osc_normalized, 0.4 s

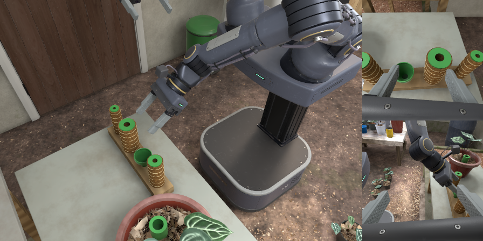R 438 -186 350, 2 92 -38, 98 5 17, 110. L 603 31 168, 76 -8 -65, -12 -99 -2, 75. Camera 845 557 814, -37 -54 -75, -82 57 0

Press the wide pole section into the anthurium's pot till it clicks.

[0.001, -0.002, -0.001, 0.000, 0.000, 0.000, -1.00, 0.005, -0.143, -0.087, -0.034, -0.054, 0.013, -0.36]
